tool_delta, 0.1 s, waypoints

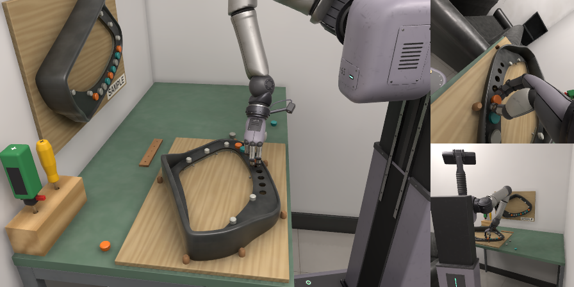R 104 541 865, 0 100 0, -28 0 -96, 15, tips 13 24 104, 19 51 105, 5 51 106, -8 36 47. Base. Camera 583, -1 49 87, 100 1 0

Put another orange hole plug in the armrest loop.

R500500504500500500485t501510497i499494498m500496498r500499501 B500500500
